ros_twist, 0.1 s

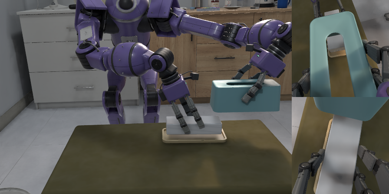R 732 245 68, 2 42 -91, 100 -5 0, 72. L 726 422 162, -2 -59 -81, -100 3 0, 99. Camera 1707 94 512, -94 -1 -34, 0 100 -4

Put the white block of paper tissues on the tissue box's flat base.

right_twist: {linear: {x: 0.000, y: -0.001, z: 0.000}, angular: {x: 0.00, y: 0.00, z: 0.00}}
right_gripper: {position: 0.063}
left_twist: {linear: {x: 0.001, y: -0.001, z: 0.000}, angular: {x: 0.00, y: 0.00, z: 0.00}}
left_gripper: {position: 0.082}
